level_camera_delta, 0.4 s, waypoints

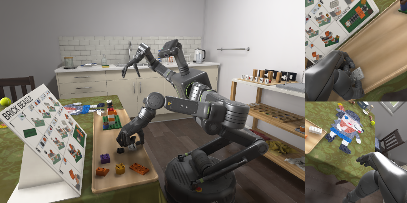R -162 197 1429, 0 100 0, -99 0 -13, 96, tips 15 -12 123, 21 106 124, 4 106 125, -13 107 122, -28 104 102. L -95 395 716, 0 100 0, 97 0 26, 20, tips 17 -22 107, 17 -72 108, 7 -43 74, -10 -40 66, -21 -39 59. Base. Camera 403, 0 27 96, 100 2 0

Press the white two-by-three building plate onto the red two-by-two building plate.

R500500500 L500500500500500500491t501495500i501509500m500500500r500500500l500500500 B500500500
